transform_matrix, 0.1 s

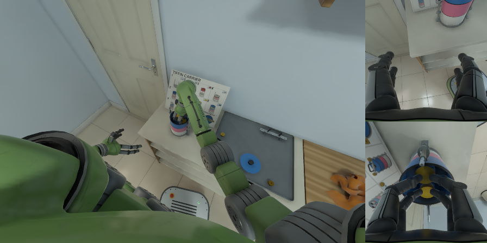R 537 123 147, 8 14 -99, -89 45 -1, 11, tips 19 -13 145, 18 13 145, -18 16 147, -18 -16 147. L 327 375 134, 69 -24 -68, -44 -89 -13, 126, tips 18 74 147, 18 -74 147, -18 -74 147, -18 74 147. Base. Camera 98 16 766, 55 12 -83, 21 -98 0
right matrix: -0.446 -0.891 0.081 0.537 -0.881 0.453 0.138 0.123 -0.160 -0.010 -0.987 0.147; gripper: 0.011; thumb: 0.019 -0.013 0.145; index: 0.018 0.013 0.145; middle: -0.018 0.016 0.147; ring: -0.018 -0.016 0.147
left matrix: 0.575 -0.440 0.690 0.327 -0.387 -0.889 -0.245 0.375 0.721 -0.126 -0.681 0.134; gripper: 0.126; thumb: 0.018 0.074 0.147; index: 0.018 -0.074 0.147; middle: -0.018 -0.074 0.147; ring: -0.018 0.074 0.147
base: 0.000 0.000 0.000

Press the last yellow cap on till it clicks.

right matrix: -0.446 -0.892 0.072 0.536 -0.881 0.452 0.139 0.123 -0.157 -0.001 -0.988 0.128; gripper: 0.022; thumb: 0.019 -0.019 0.147; index: 0.018 0.019 0.148; middle: -0.018 0.016 0.146
left matrix: 0.576 -0.440 0.689 0.328 -0.387 -0.889 -0.245 0.375 0.720 -0.126 -0.682 0.134
